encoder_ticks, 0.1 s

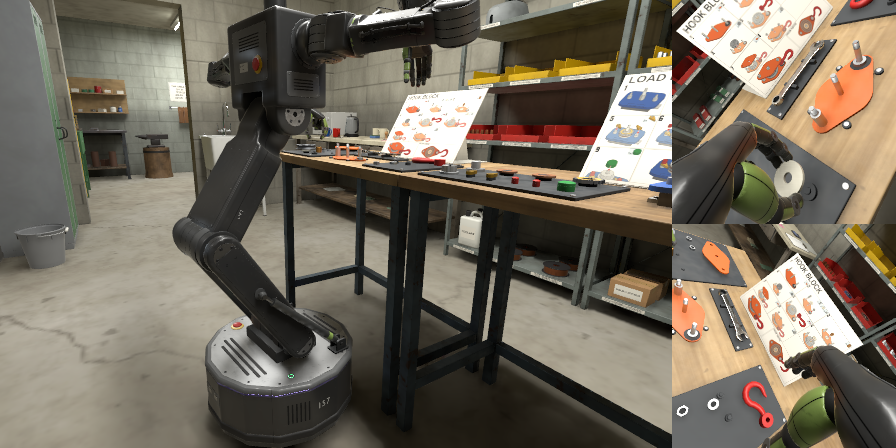R joints 84 76 -53 136 90 -82 34, 356 -230 1127, 0 0 -100, 89 45 0, 96, tips 15 -12 123, 21 106 124, 4 106 125, -13 107 122, -28 104 102. L joints 46 87 -58 126 79 -45 5, 384 299 945, -2 0 -100, -82 57 1, 37, tips 15 -20 124, 24 -72 125, 6 -73 125, -10 -41 57, -22 -41 52. Torso joints 444. Base. Camera -593 -1010 996, 62 74 -26, 77 -64 1
3004,2914,1443,3596,3077,1119,2440,96,15,-12,123,21,106,124,4,106,125,-13,107,122,-28,104,102,2575,3040,1387,3478,2949,1531,2105,37,15,-20,124,24,-72,125,6,-73,125,-10,-41,57,-22,-41,52,444,0,0,2048

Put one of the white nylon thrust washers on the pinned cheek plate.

3004,2914,1442,3595,3077,1119,2440,96,15,-12,123,21,106,124,4,106,125,-13,107,122,-28,104,102,2617,2966,1421,3515,2903,1422,2202,22,16,-32,122,23,-67,125,6,-69,124,-10,-41,57,-22,-41,51,444,0,0,2048
